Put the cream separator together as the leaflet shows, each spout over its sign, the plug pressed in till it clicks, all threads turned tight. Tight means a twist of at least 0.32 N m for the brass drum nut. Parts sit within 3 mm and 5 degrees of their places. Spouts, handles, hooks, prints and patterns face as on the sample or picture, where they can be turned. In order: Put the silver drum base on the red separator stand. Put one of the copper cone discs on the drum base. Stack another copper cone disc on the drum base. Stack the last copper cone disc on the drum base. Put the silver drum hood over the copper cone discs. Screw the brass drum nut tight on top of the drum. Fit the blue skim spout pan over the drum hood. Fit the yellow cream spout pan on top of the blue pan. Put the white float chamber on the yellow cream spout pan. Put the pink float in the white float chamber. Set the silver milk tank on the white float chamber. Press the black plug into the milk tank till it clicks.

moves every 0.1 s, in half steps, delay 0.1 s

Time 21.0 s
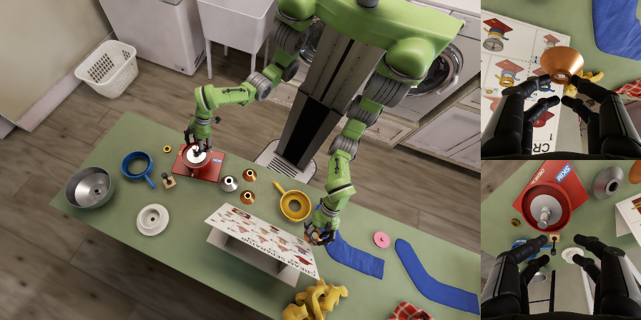C564 R464705370475595480563500422040t518472647i518528647m482527646r482472646e528682431 L580722283491586450598499481027t518521647i518478647m482491642r482508643e618707373

L408464548500516502500
L408464548500516500500t500491497i500514496m500499501r500502501
L408466548502516500500t500492497i500512496m500497501r500503501
L408464546502516500500t500493498i500511497m500496502r500504502
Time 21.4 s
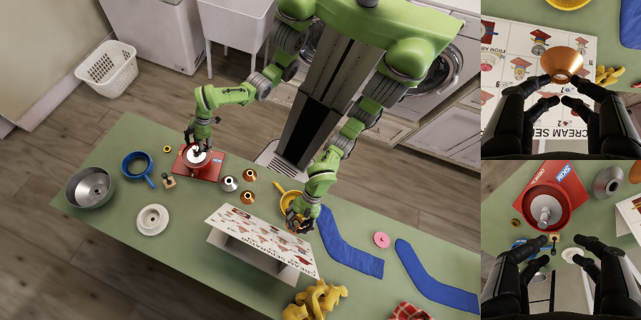C564 R464705370475595480563500422040t518472647i518528647m482527646r482472646e528682431 L561715293486586452595499470027t518521647i518478647m482491642r482509643e611703373

L410466545500518502500t500495499i500508498m500494502r500506502
L408466546500518502500
L410466547500518502500t500494498i500509497m500498501r500502500
L410466547500518502500i500508497m500499500r500501500
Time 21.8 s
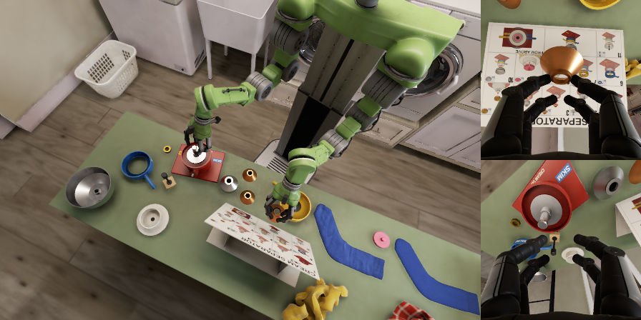C564 R464705370475595480563500422040t518472647i518528647m482527646r482472646e528682431 L541708302480587454591499459028t518522647i518478647m482486644r482514645e602698372

L412470547500520500500t500493498i500509497m500501500r500499500
L425474540500520500500
L449482528500520502500t500494498
L473490516500516502500i500508498m500499500r500501500
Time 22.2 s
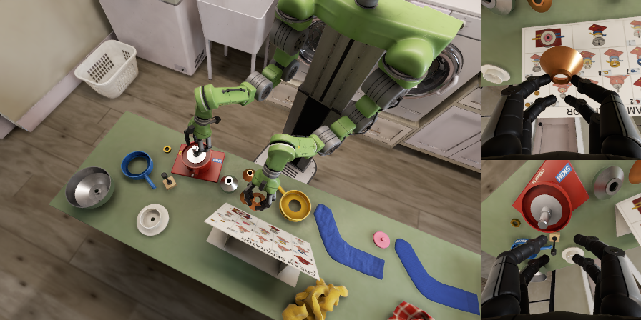C564 R464705370475595480563500422040t518472647i518528647m482527646r482472646e528682431 L522702312474587457585499447028t518521647i518477647m482486645r482514645e592692372

hold
L502496502
hold
hold
